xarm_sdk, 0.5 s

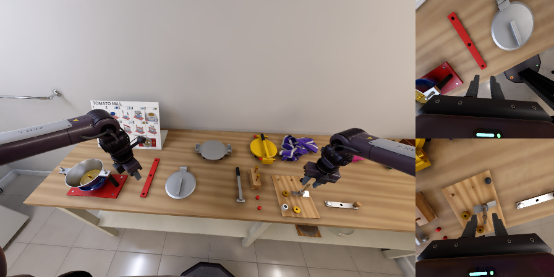R 504 -435 113, -1 0 -100, -25 -97 0, 34. L 453 340 177, 0 -1 -100, -57 -82 0, 24. Base. Head 4 45. Camera 138 6 737, 71 5 -71, 7 -100 0
right.set_servo_cartesian([504.3, -434.6, 112.6, 179.9, 0.3, -14.6])
right.set_gripper_position(264)
left.set_servo_cartesian([452.8, 339.8, 176.6, 179.8, -0.3, -34.9])
left.set_gripper_position(185)
base.move(0.0, 0.0, 0.0)
head.move(4.3, 44.7)

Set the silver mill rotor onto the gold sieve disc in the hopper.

right.set_servo_cartesian([504.1, -435.0, 77.4, 179.9, 0.2, -14.6])
left.set_servo_cartesian([452.5, 339.4, 176.9, 179.8, -0.3, -35.0])
base.move(0.1, -0.2, 0.0)
